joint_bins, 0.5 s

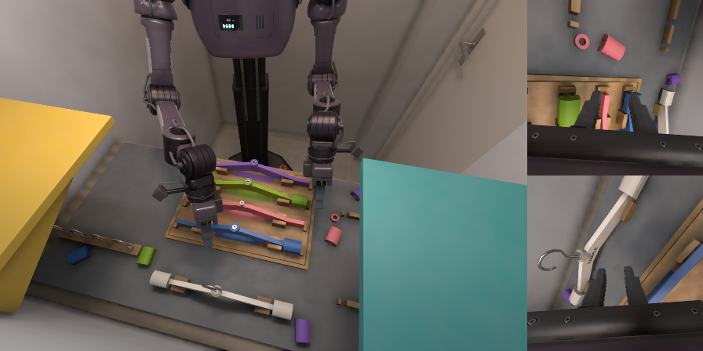R joints 26 10 -25 88 -19 -76 -66, 643 -101 1003, 57 -1 -82, -77 -36 -53, 24. L joints 0 8 -7 114 -8 -81 100, 538 198 997, 54 2 -84, 83 -14 53, 38. Torso joints 851. Base. Camera 836 42 1595, -54 1 -84, 2 100 -1

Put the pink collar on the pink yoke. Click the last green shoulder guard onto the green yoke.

156 112 181 73 121 72 125 146 184 139 110 55 155 59 161 97 128 128 128 128
